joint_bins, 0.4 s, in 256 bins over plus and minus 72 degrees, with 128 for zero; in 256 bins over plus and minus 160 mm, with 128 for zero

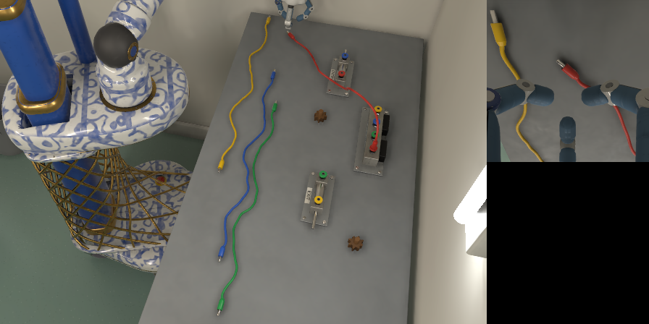R joints -57 70 -68 67 63 79 51, 584 265 72, 0 -1 -100, 59 -81 0, 33, tips 0 -24 133, 21 12 133, -21 12 132. Torso joints 528. Base. Camera 249 -1044 1174, 8 57 -82, 99 -13 0

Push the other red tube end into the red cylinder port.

127 131 123 128 132 131 179 58 128 128 128 128 128 128 128 128 128 128 128 128 128
